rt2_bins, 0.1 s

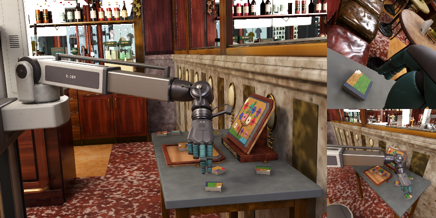R 595 -511 70, 0 1 -100, -32 -95 -1, 65, tips 15 8 122, 23 87 123, 6 88 123, -8 31 78, -18 32 70. Base. Camera 313 -1484 410, 16 97 -16, 98 -17 -4

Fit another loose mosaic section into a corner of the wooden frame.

0 129 125 124 127 127 126 88 128 130 128 128 127 128 128 126 128 128 128 128 128 128 128 128 128 128
